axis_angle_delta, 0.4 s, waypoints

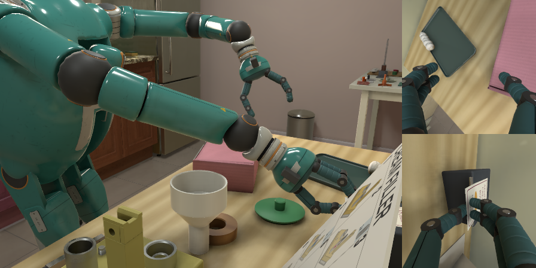R 773 -298 82, 86 -11 -49, 49 -5 87, 0, tips 0 -9 146, 12 9 147, -12 8 148. L 607 103 173, 46 -29 -84, -89 -19 -42, 100, tips 0 59 145, 12 -58 147, -12 -58 147. Base. Camera 651 -939 403, -22 93 -30, 97 23 0

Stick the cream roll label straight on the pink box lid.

right position: 0.0 0.0 0.0; gripper: 0.0; thumb: 0.0 0.6 -0.3; index: 0.0 -0.3 -0.2; middle: 0.0 -0.4 -0.3
left position: 0.0 0.0 0.0; thumb: 0.0 0.0 0.0; index: 0.0 -0.1 0.0; middle: 0.0 0.0 0.0
base: 0.0 0.0 0.0
